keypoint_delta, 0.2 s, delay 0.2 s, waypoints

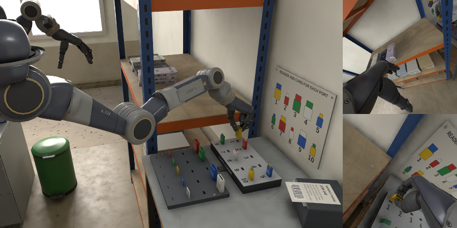R 231 511 918, 5 100 1, 97 -5 25, 6, tips 15 36 124, 23 58 125, 6 57 125, -10 43 56, -22 42 51. L -377 324 1111, 0 100 0, -85 0 -52, 96, tips 15 12 123, 21 -106 124, 4 -106 125, -13 -107 122, -28 -104 102. Base. Camera 583, -1 44 90, 100 2 0

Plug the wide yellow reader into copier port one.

R500501500506500503494500500t502516494i499492497m499493496r500499500l501500501 L500500500 B500500500
